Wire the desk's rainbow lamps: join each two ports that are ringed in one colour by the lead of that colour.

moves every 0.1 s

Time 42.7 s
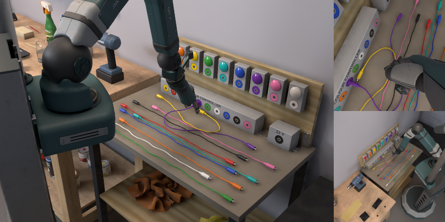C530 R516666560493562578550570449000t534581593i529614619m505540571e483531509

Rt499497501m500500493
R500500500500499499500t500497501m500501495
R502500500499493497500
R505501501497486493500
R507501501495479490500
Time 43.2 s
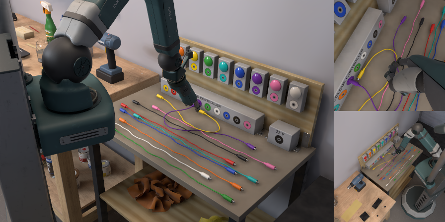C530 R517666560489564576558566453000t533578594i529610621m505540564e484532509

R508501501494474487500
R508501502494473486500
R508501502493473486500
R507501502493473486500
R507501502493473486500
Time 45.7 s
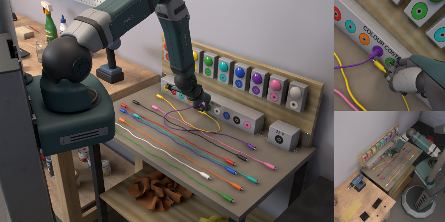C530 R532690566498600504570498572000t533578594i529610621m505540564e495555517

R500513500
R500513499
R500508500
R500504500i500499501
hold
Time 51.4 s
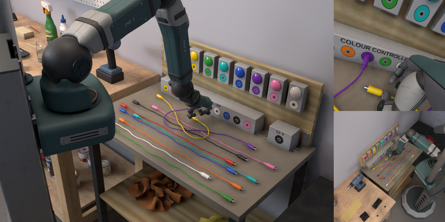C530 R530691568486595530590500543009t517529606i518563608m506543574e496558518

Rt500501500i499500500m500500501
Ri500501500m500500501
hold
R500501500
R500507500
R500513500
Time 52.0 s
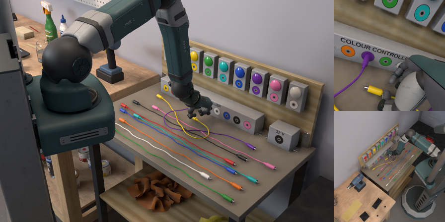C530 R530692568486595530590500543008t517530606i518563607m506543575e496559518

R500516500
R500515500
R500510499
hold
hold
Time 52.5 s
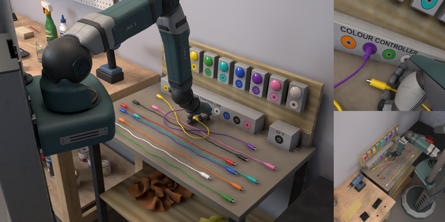C530 R530697568486595530590500543008t518530606i518563607m506543575e497564519

Rt500504500i500496500
R500501500
Ri501495500
Rt500503500i501495500
hold
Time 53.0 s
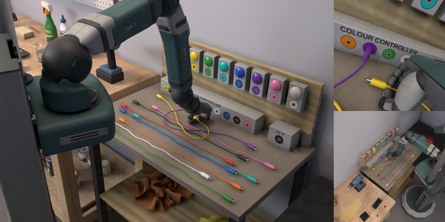C530 R530697568486595530590500543000t518535606i519557607m506543575e497564519

Rt499498501i500496501
Ri500496501
Ri500495500
Rt500502499i500498498m500500499
Rt501506498i501496497m500500497
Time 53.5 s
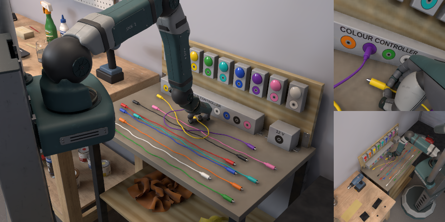C530 R530697568486595530590500543000t518534606i519553607m506543574e497564519

Rt501510496i502493495
Rt501510496i502492496m500500497
R500496500m500500497
R499488499t501509496i498492496m500500497
R498482498i496494497m500500497
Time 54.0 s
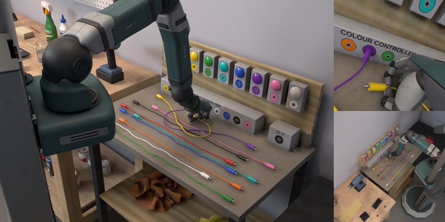C530 R530695568486595530590500543000t517537606i524551607m506544569e497562519

R497481497t501505498i495497498m500500497
R498485497m500500497
R499492499m500500497
Rm500500497
hold
Rm500501498
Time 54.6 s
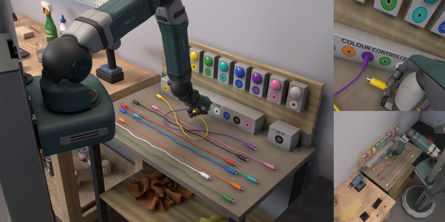C530 R529690567486595530590500543000t517537606i519552608m506544564e495556517

R499490499500502502500
R498474498500505505500
R496460500500510511500
R493456505500516518500i501494497
R490462513499520522500
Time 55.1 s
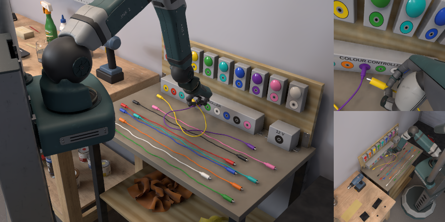C530 R527676567477592532594513530000t517537606i519552608m506545563e491544513

R489473520498522523500t501506497
R488481524497524522500
R487484525496525521500t502507497
R486485525495526520500i502493496
R485484525494527518500t502509496i502492495
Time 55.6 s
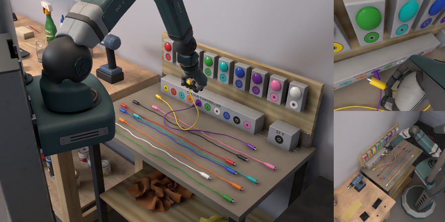C530 R520665579459581542586549488000t517537606i520552608m506545563e484538515

R485484524492528517500t502510495i501491494
R485484524490528515500t502511494i499491494
R487485525489527513500
R490487527489526510500i501490494
R498493526491519507500
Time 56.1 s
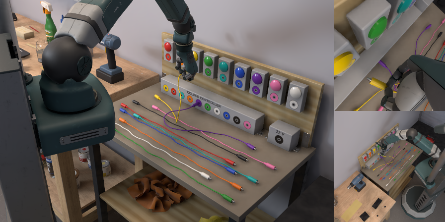C530 R513657592462579549555561444000t516537606i519552608m506545563e480543521

R509501523495510503500
R514505517
hold
Rt503509495i502492495
Rt502506497i501494497
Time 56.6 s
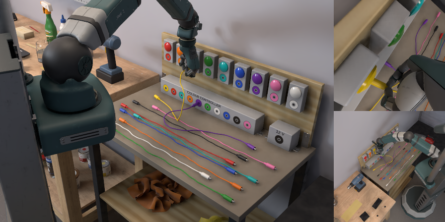C530 R517657600464580548548560436000t516537606i519552608m506545563e481551525

Rt502505498i501495498
hold
Ri501495497
R500500500
hold
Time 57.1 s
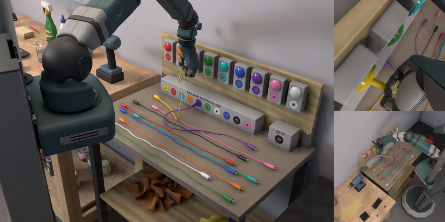C530 R517657600464580548548560436000t517536607i519552608m506545563e481551525

hold
R501500500501503500500
R501500500502506499500
R501499500502507499500
R500500500502507499500
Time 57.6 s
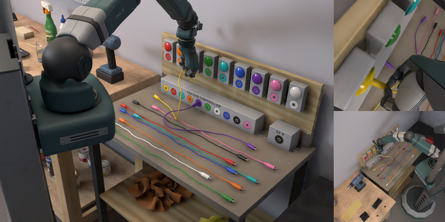C530 R517657600468579552545561435000t517536607i519552608m506545563e481550525

hold
R500500500500502500500
hold
hold
R500500500501500500500
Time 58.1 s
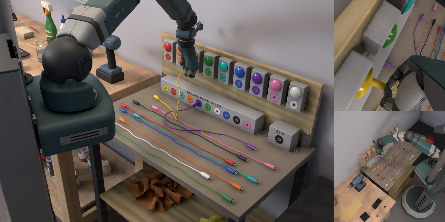C530 R518658600471579554542562433000t517536607i519552608m506545563e481550525

hold
R501500501
R503500502
R504500503
R504500503
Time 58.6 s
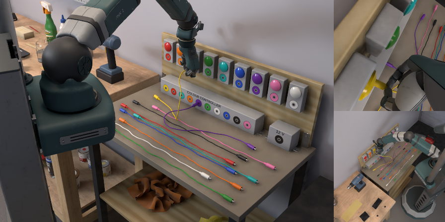C530 R518658601471579555542562434000t516536607i519552608m506545563e481551525

hold
Rt502507496i501494496
Rt502508496i501493496
Rt503509495i502492495
Rt503510494i502491494
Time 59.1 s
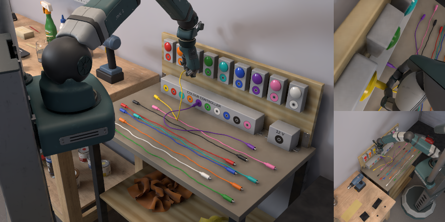C530 R519658601471579555542562434000t516537607i519552608m506545563e481551525

R502499503t503511494i502490494
R504499504
R504499505
R505499505
R505500506
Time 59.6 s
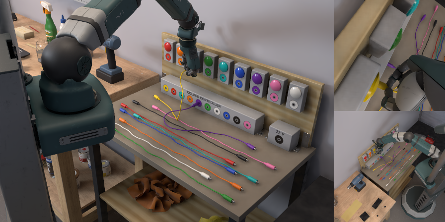C530 R519658602471579554542562433000t515537606i520552608m506545563e482552525

R506500506
R506499507
R507499507
R508499508
R508499508
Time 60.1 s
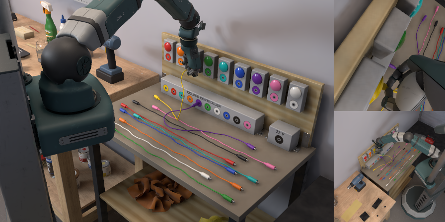C530 R520658603471579554542562433000t515537606i520552608m506545563e482554526

hold
hold
R503499504
R501499501
R499499499
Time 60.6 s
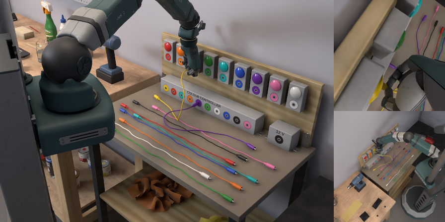C530 R520658603471579555542562434000t515537606i520552608m506545563e482553526

R499499499
R499499499
Rt502510495i501491495
Rt502506497i501494497
Ri500495497
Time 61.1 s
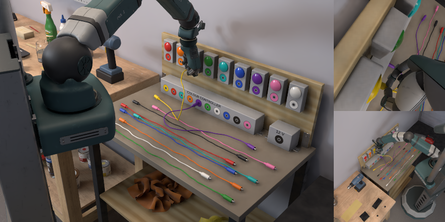C530 R520657602471579555542562434000t516537607i520552608m506545563e482552525

R500500500
hold
Rt502505497i501496497m500500501
Rt502501499i500502499m500498503
Rt501496501i499509500m500499506
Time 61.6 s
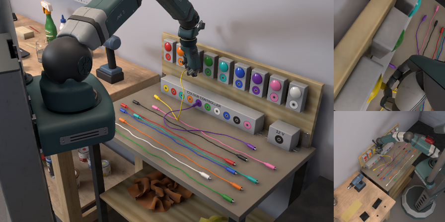C530 R520657602471579555542562434000t517536607i519554608m506543565e482553525

R500500499500500500500t501495500i499510500m500500509
Rt501494500i499509500
Rt500497499i499504500m500500505
Rm500500502
hold
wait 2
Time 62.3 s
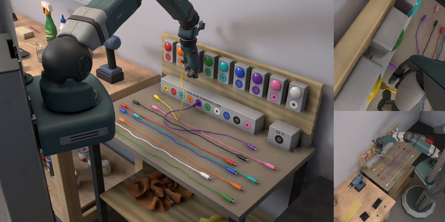C530 R520657602471579555542562434008t518531606i518563608m506543574e482552525

R500489493
R499477485
R492468475502496499500
R483470468503491498500
R474487469504483496500
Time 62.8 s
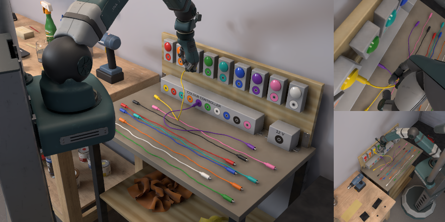C530 R515646592468578555549563440008t518531606i518563608m506543574e479538518

R468507473506476494500
R466519477507473492500
R465520478507472491500
R465519478506472490500
R465519478506472490500
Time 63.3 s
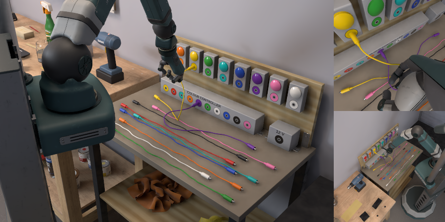C530 R497655579456578545579557479008t518531606i518563608m506543574e472527513

R464520478506473489500
R464519479506473488500
R464519479506473488500
R463519479506473487500
R463519478506474487500
